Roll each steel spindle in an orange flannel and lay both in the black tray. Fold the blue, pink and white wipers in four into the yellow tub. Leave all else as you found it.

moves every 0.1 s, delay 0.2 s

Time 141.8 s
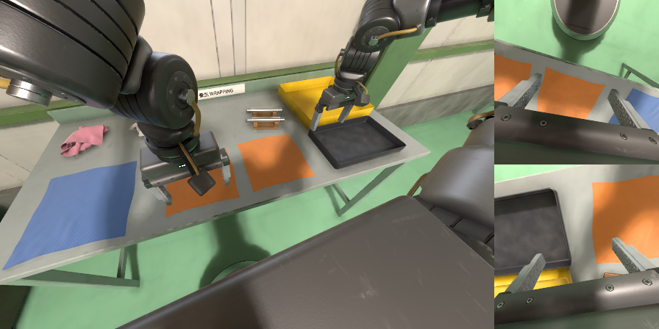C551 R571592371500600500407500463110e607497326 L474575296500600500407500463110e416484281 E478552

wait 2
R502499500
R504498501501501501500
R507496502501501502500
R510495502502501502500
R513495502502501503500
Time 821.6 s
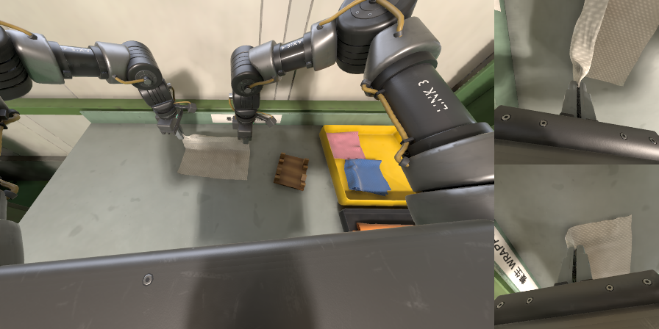C558 R499625358499600506492506401002e552528339 L433626365500600506492506401003e396529321 E495558

R499506483492501500500 L498507482492501500500
R499508482492500500500 L499508482492500500500
R498510482492500499500 L499509483492500500500
R498510484493500499500 L498510484493500499500
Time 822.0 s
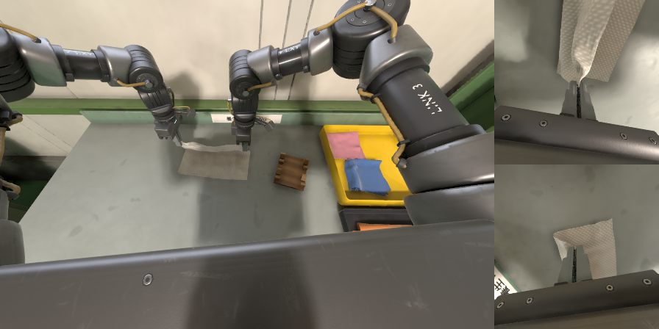C558 R498628351500600494491494401002e551530339 L433628357500600494490494401003e396530321 E495558

R499511485494500500500e498508501 L498512485494500499500
R499512486494500500500e498508501 L498512486494500500500
R499512487495500500500 L499512487495500500500
R499513487495500500500 L499513487495500500500
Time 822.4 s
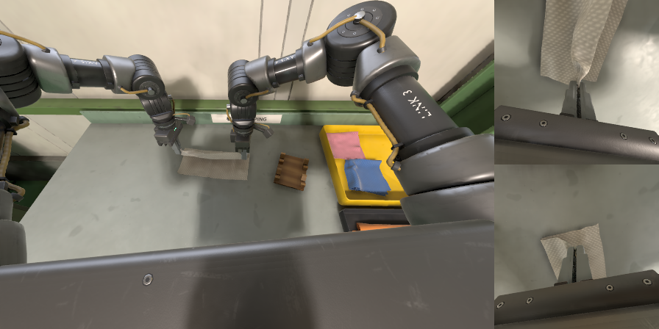C558 R497633344500599484491485402002e550535340 L432633351501599484491485402003e396533321 E495558

R499513488496500500500 L499513488496500500500
R499512490497500500500 L499512490497500500500
R499512490498500500500 L499512490497500500500
R499511491498500500500 L499511491
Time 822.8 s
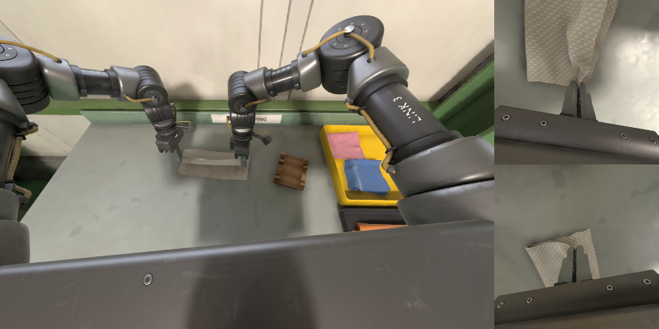C558 R497638339501598478491478403002e549539340 L432638346501598478490479403003e396537322 E495558

R500507494 L500506494499500500500
hold
L500500500
L500500500
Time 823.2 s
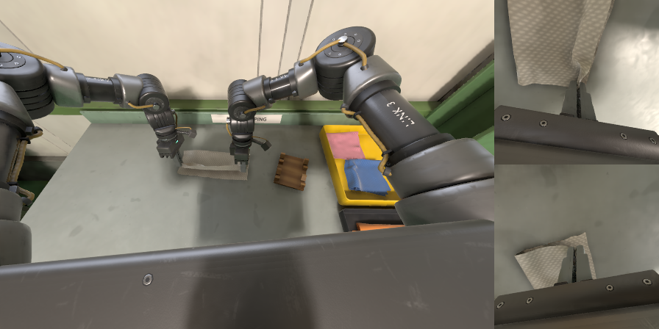C558 R496642336501597476491476403002e549543340 L431642343501597476491476403003e395540322 E495558

hold
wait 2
R500504495501500499500 L499504496501500500500
R499508492503500499500 L499508493503500500500
R499509494505500500500 L499509494505500500500
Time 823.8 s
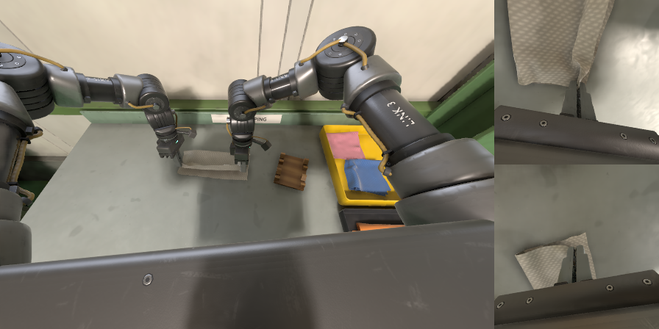C558 R496642336501597476491476403002e549543340 L431642343501597476491476403003e395540322 E495558

R500508498507500500500 L499507498507500500500
R501507501507500500500 L500506501507500500500
R500506501507500501513 L501506501507500500513
R500504501 L500504501
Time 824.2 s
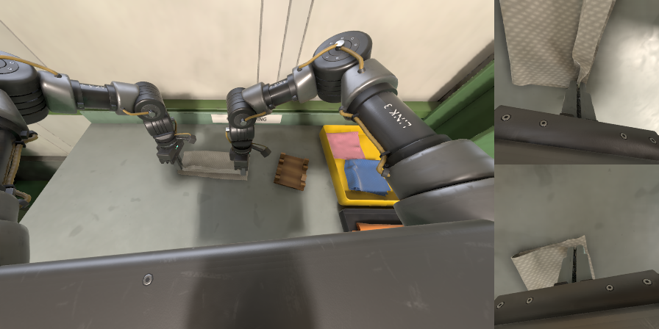C558 R496645334501599484491484402002e548545340 L431646341501599484491484402003e392542320 E495558

L500502500502500500500
hold
hold
hold
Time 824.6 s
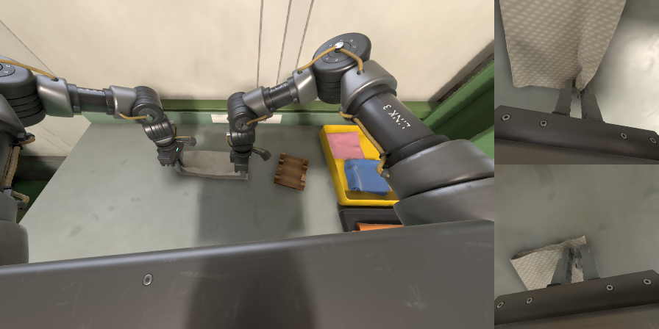C558 R496647334500599489491489401015e548546340 L431647341501599489491490401016e390543319 E495558

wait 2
R500496500501500500508 L501496500500500501508
R500493500501501500515 L501492500500500501515
R501492500 L501490500
R501491499501500500500 L500490500500500500511
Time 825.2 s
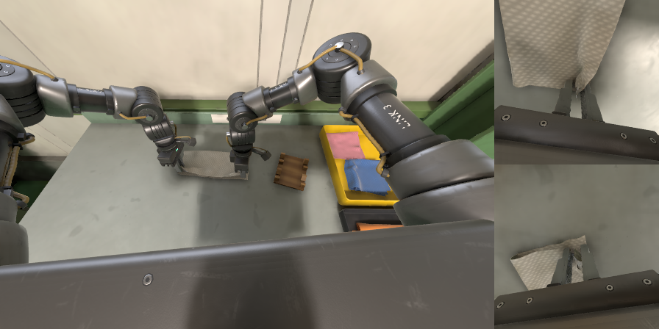C558 R496646334500599489491489401021e548545340 L431647341500599489491489401016e390542319 E495558

R500486500503500500500 L500486500503500500500
R500481501505500500504e498481498 L500482501506500500500
R500479501507500500500 L500479501507500500500
R500480501507500500500 L500480501506500500500
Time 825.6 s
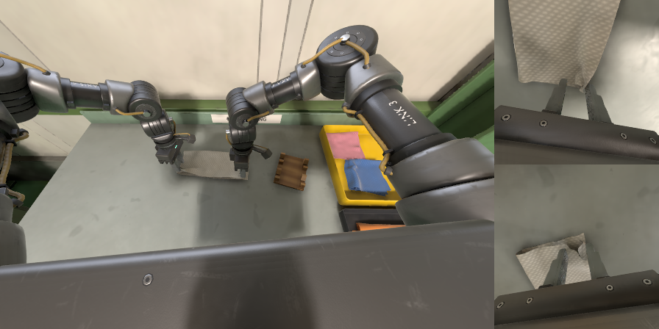C558 R496642334500600492490492401030e549542340 L431642341500600491491491401032e389539318 E495558

R500488501504500500500 L500487501504500501500
R500496501 L500495501502500500503
R500500501
hold
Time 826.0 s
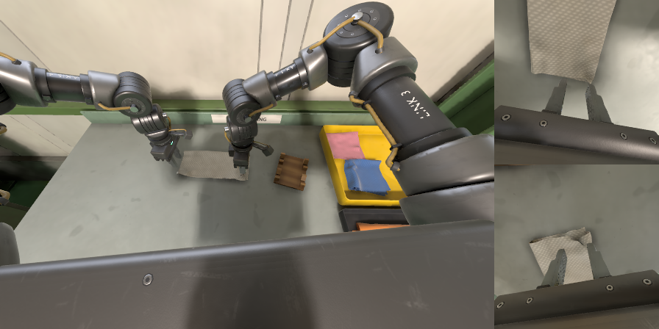C558 R496635335500600500490500401034e549535340 L431634342500600500491500400032e386534316 E495558

hold
hold
hold
hold
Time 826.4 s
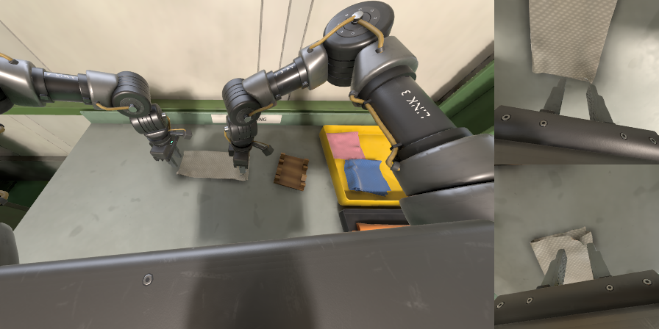C558 R496635335500600500490500401034e549535339 L431634342500600500490500400035e386534316 E495558

hold
R497500501500496500500 L496497499
R494499502500491500504 L492494497
R491499504500487500500 L487491496
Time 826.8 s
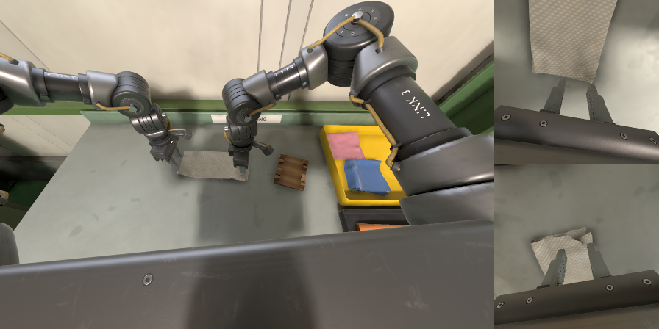C558 R496635335500600500490500400034e549535339 L431634342500600500490500400035e386534316 E495558

R489499506500485500506 L484489495e491489491
R488499506500483500500 L483488494e489488489
R487498506500482500503 L484487494
R488498506500483500500 L483488494
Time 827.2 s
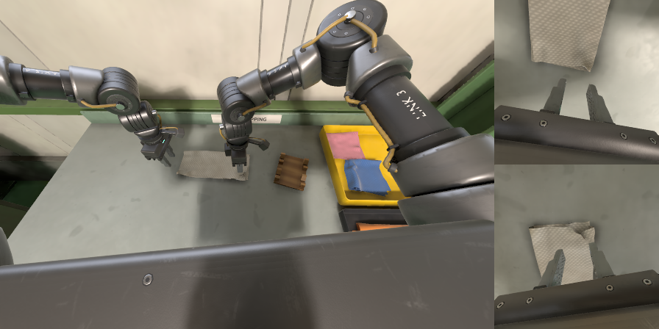C558 R492634337500600500510500400040e546534339 L425630341500600500490500400035e382531313 E495558

R488499506500483500503 L482489494
R488499506500483500500 L481491493499500501500
R487499507500483501500 L481492493
R488499507500483501500 L481494492
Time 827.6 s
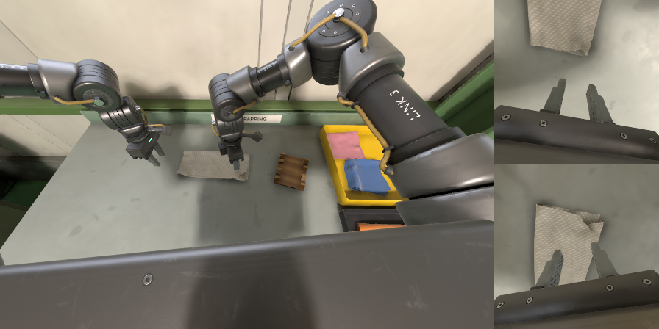C558 R487634340501600500535500406046e540533337 L418625338500600500490500400035e375527307 E495558

R488499506501482500505e485493494 L481495491
R487500506501482500500 L481495491500500500500
R487502506500483500500 L481495491
R488504506500483500500e489506497 L481496491
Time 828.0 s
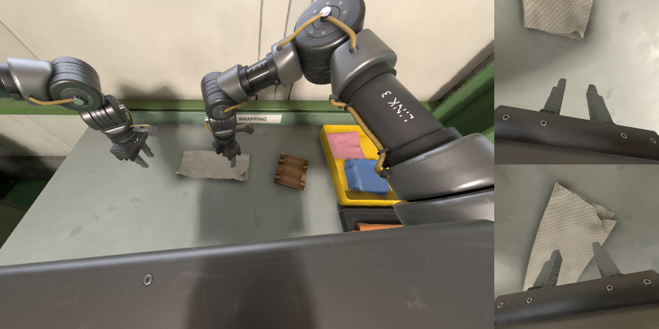C558 R482633343500600500558500418051e535531335 L410623335499600500490500400035e369526301 E495558

R489505506500483500505e490510498 L481496492
R489505506500483500500e488511497 L481496491
R488505506500483500500e489511497 L481496491
R487505506500483500500e490510497 L480496491
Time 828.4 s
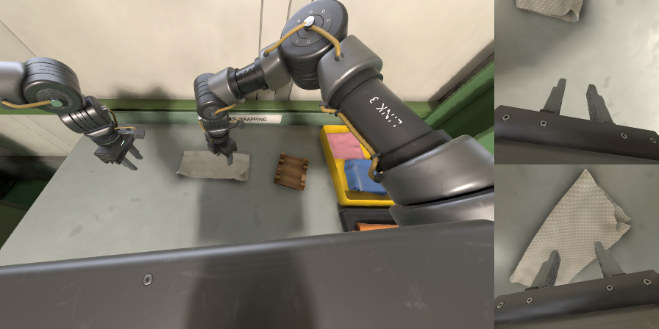C558 R477635345500600500576500435056e529533334 L402621331500600500490500400035e363526294 E495558

R488505506501483500505e490512497 L480496491
R488506506501482500500e490512497 L481496491
R488506506500482500503e487512495 L481495491
R488505506500483500500e486508494 L481495491
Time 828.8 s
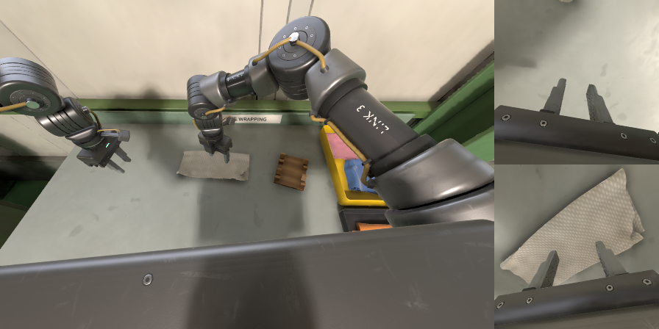C558 R472637348500600500590500456061e525538332 L394620327500600500490500400035e358525287 E495558

R488506506500483500500e487509495 L481496491
R489510506500484500500e487516495 L482497492
R490516505500487500500e487521494 L484497493
R494518503500493500500e492521496 L488496495e494499489
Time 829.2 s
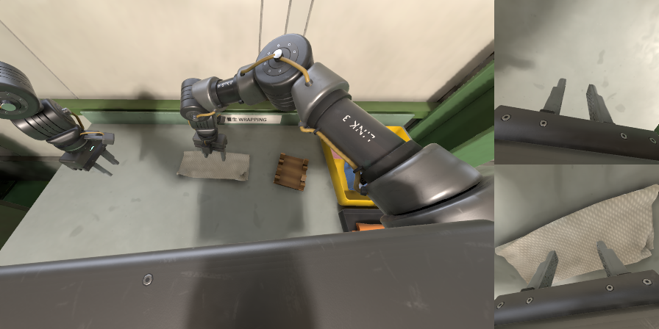C558 R467640351500600500598500480064e519542330 L386618324500600500490500400035e353526279 E495558

R498517501e496520497 L492498496
R501511500 L496499498
hold
L500499500
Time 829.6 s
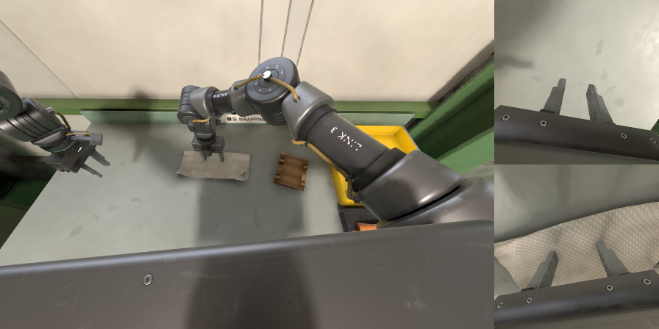C558 R464647352500600500599500489064e515551328 L381617322500600500490500400035e351526274 E495558

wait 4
L501499500
hold
L501500500
hold
hold
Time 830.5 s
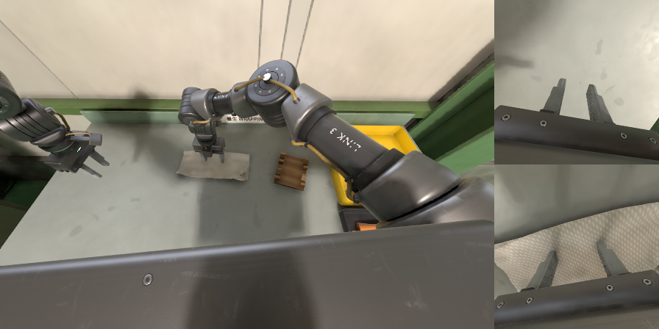C558 R465647352500600500599500489064e515552328 L381617322500600500490500400035e350526274 E495558

R500502500
R500505500
R500506499500499500500
R500505500
hold
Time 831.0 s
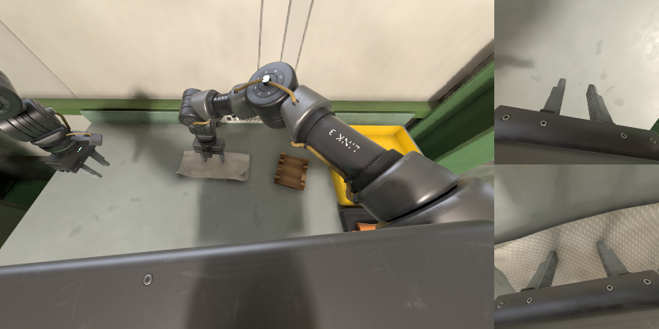C558 R464649352500600500599500489064e515553328 L381617322500600500490500400035e350526274 E495558

hold
hold
R501503500500500500500
hold
hold
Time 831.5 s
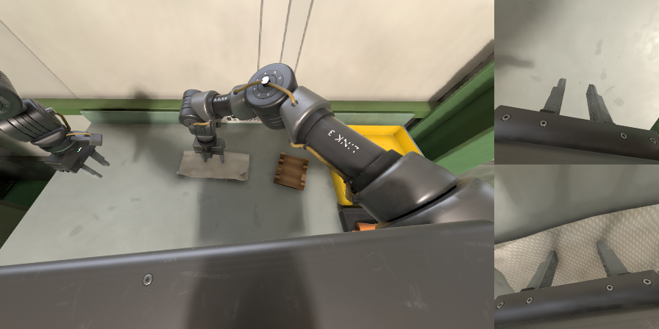C558 R464649352500600500599500490064e514553328 L381617322500600500490500400035e350526274 E495558

hold
hold
R500502499500500500495
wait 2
R501503499
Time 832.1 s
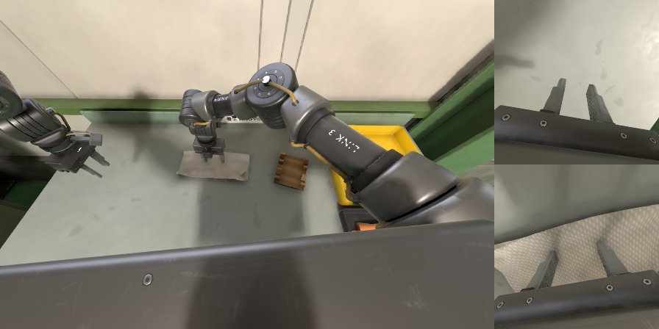C558 R464649352500600500599500490064e515553328 L381617322500600500490500400035e350526274 E495558

hold
hold
R500503500500500500494
hold
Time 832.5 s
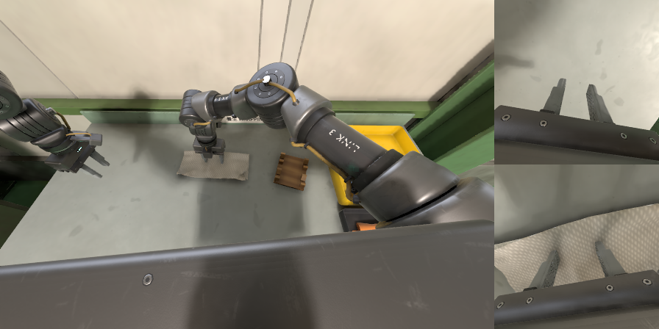C558 R464649352500600501599500490059e515553328 L381617322500600500490500400035e350526274 E495558

R500502500
hold
R501503500499500500494
hold
hold
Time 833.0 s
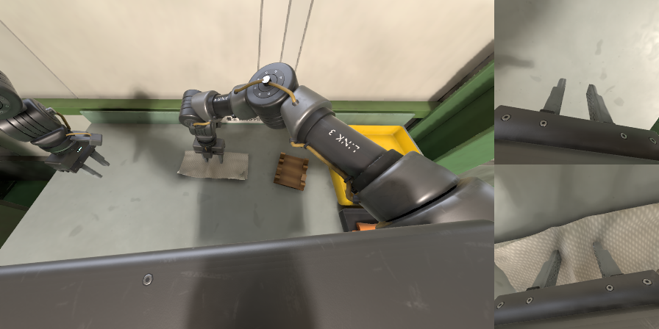C558 R464649352500600501599500490054e515553328 L381617322500600500490500400035e350526274 E495558

hold
R501503500500500500494
hold
R500502500
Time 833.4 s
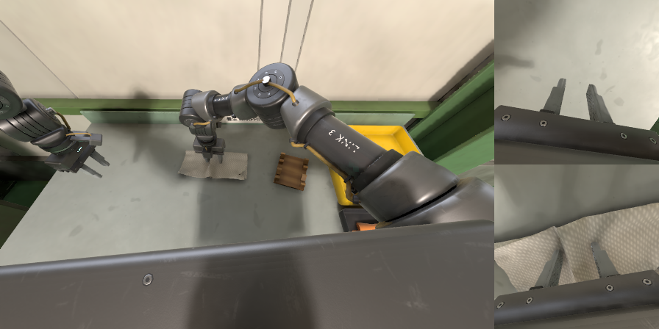C558 R464649352500600500600500490042e515553328 L381617322500600500490500400035e350526274 E495558

hold
R500503500500500500494
hold
hold
hold
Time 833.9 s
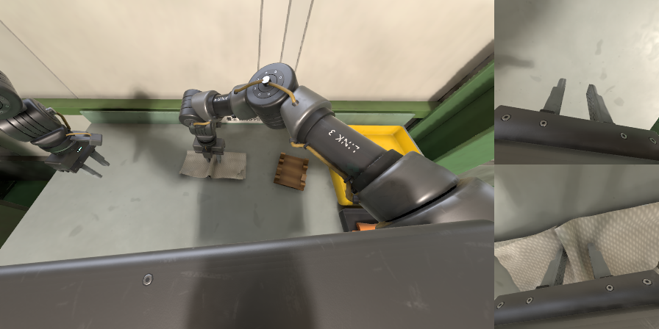C558 R464649352500600500600500490036e515553328 L381617322500600500490500400035e350526274 E495558

R501503499500500500494
R501503500
hold
hold
R501502500500500500494
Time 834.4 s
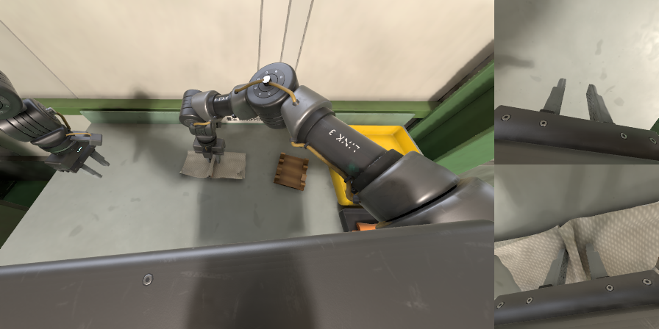C558 R464649352500600500600500490030e515553328 L381617322500600500490500400035e350526274 E495558

hold
R500503499
R500503499500501500497
R500503499500500500493
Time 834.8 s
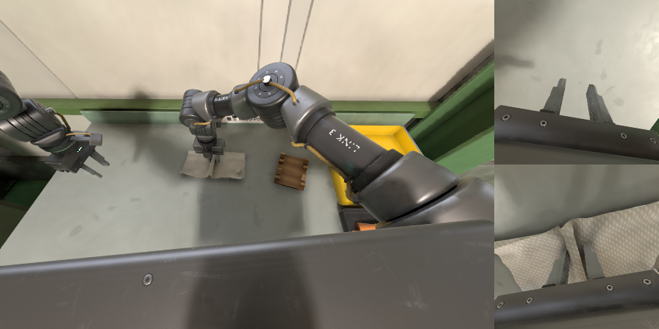C558 R464649352500600500600500490024e515553328 L381617322500600500490500400035e350526274 E495558

R501503500
R501503500499500500500
hold
R501502500500500500494
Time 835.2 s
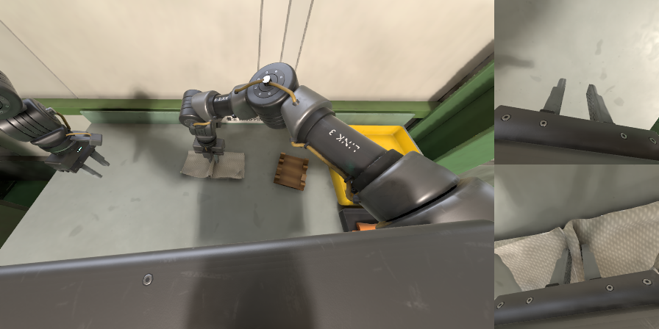C558 R464649352500600501600500490018e515553328 L381617322500600500490500400035e350526274 E495558

hold
R501503500
hold
R501503500500500500495
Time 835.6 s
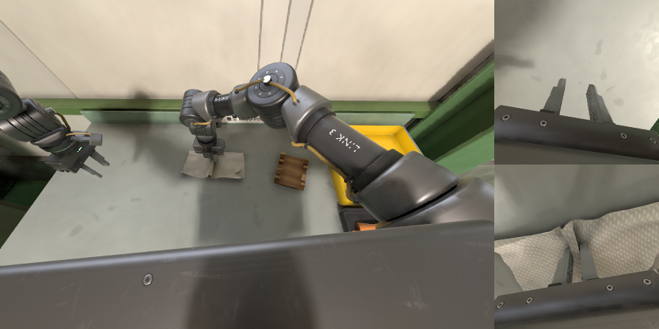C558 R464649352500600500600500490013e515553328 L381617322500600500490500400035e350526274 E495558

hold
R501503500
hold
R501503500500500499494
hold
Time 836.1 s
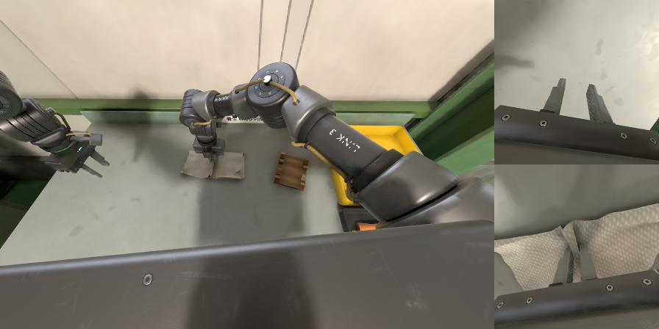C558 R464649352499600501600501490012e515553328 L381617322500600500490500400035e350526274 E495558

R501503500499500500495
R501503500499500500495
R502503500500500500495
hold
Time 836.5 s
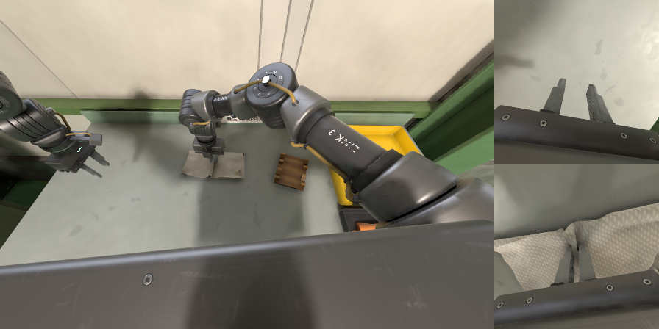C558 R464649352500600500600500490009e515553328 L381617322500600500490500400035e351526274 E495558

hold
hold
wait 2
R501499500
R501496500
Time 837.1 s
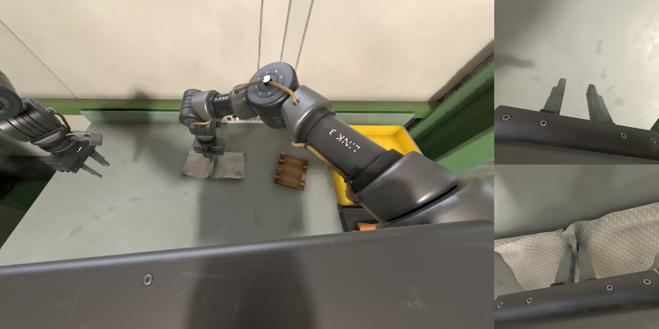C558 R464649352500600500600500490009e515553328 L381617322500600500490500400035e350526274 E495558

R501493500
R500491500
R500491500
R500492499
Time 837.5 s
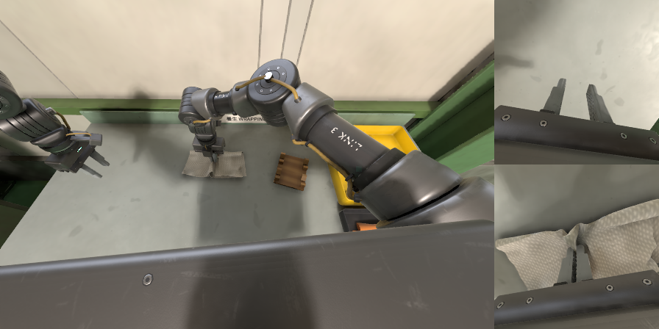C558 R465647352500600500600500490003e516551328 L381617322500600500490500400035e350526274 E495558

R500495500
hold
hold
hold
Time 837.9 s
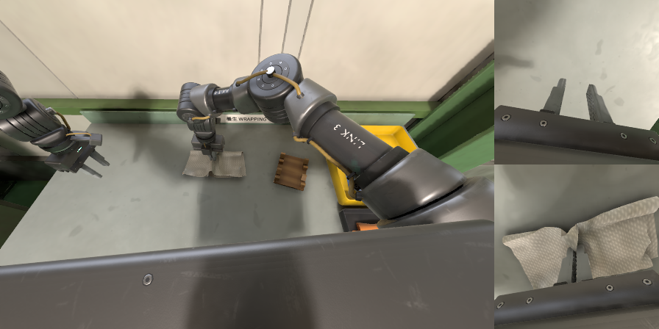C558 R464644352500600500600500490003e516549329 L381617322500600500490500400035e350526274 E495558

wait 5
R500502500
R499504500500501500500
R499506500
R498506500500500500517
R499505500
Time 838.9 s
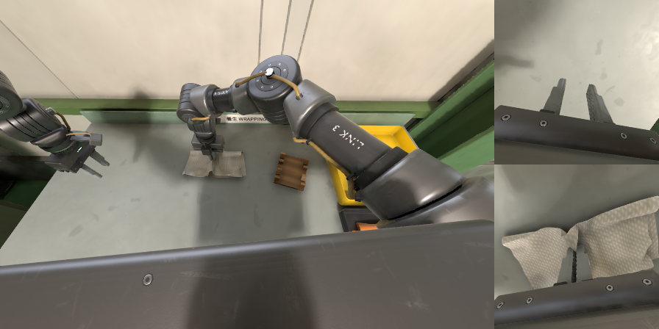C558 R464645352500600500599500490003e515550328 L381617322500600500490500400035e350526274 E495558

R500504499500500500540
R501502500500500500540
R500501500500500500537
hold
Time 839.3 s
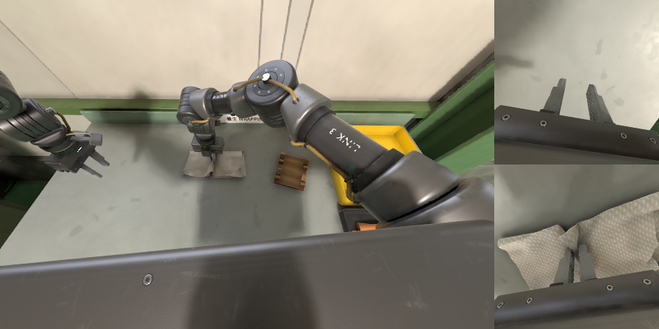C558 R464647352500600500599500490017e515552328 L381617322500600500490500400035e351526274 E495558

hold
hold
hold
R501499500
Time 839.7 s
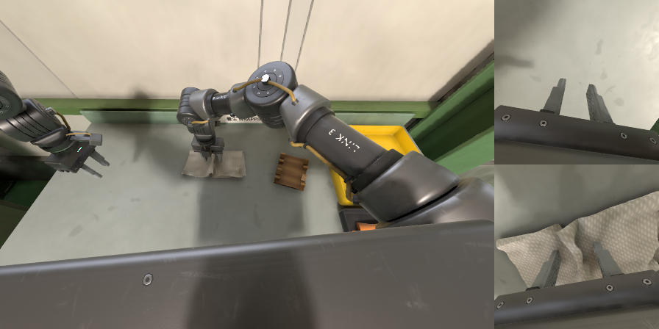C558 R464647352500600500599500490054e514552327 L381617322500600500490500400035e351526274 E495558

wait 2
R500500500
R500501500
R500504500
R500507500
R500507500
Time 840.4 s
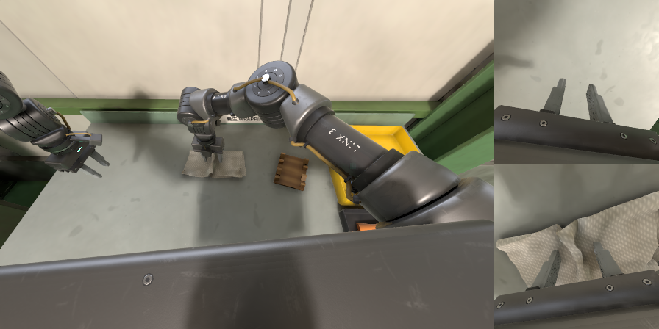C558 R464647352500600500599500490054e514552327 L381617322500600500490500400035e350526274 E495558

R500504500
R501504500
hold
hold
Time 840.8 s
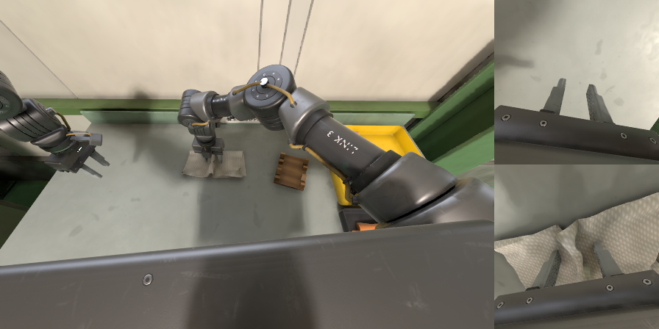C558 R463649352500600500599500490054e514553327 L381617322500600500490500400035e350526274 E495558

R500503500
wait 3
R501502500500500500493
hold
R500503499
hold
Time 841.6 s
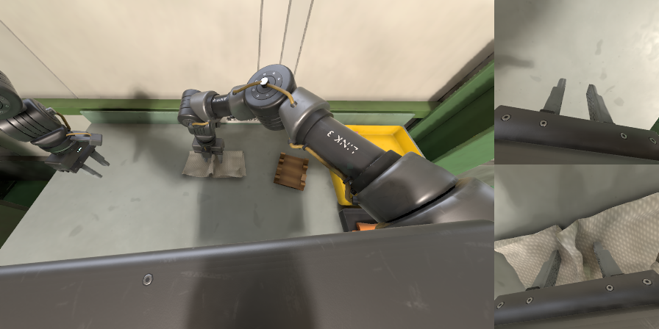C558 R464649352500600500599500490048e514553327 L381617322500600500490500400035e350526274 E495558

R500503499500500500494
R500503500
R501503500499500500494
hold
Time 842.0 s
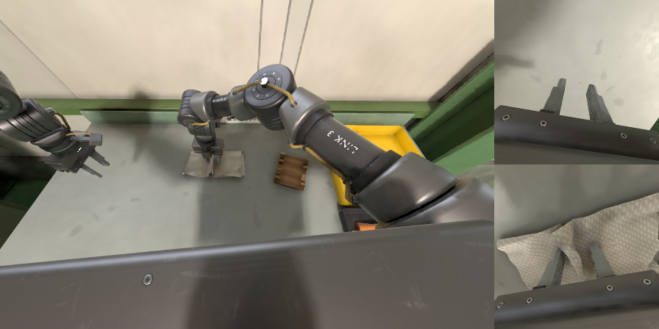C558 R463649352500600501599500490042e514553327 L381617322500600500490500400035e350526274 E495558

R501502500500500500494
R501503500
R501503500500500500494
hold
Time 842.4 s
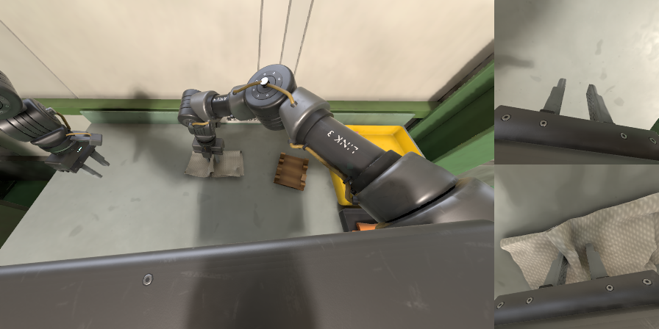C558 R464649352500600500599500490030e514553327 L381617322500600500490500400035e350526274 E495558

R500503499500500500494
hold
R501503500
hold
